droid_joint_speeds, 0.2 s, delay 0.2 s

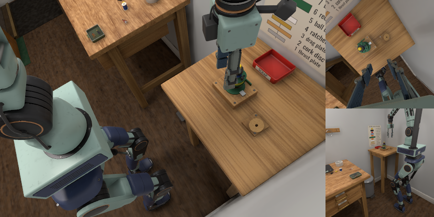R joints 15 16 -2 105 0 59 6, 459 -130 1059, -1 0 -100, -39 -92 0, 54. Torso joints 381. Base. Camera 243 -357 1479, 8 48 -87, 85 -50 -19

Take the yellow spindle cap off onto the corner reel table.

[-0.21, 0.24, -0.08, -0.31, 0.04, 0.09, 0.80, 0.64, 0.000, 0.000, 0.000, 0.00]
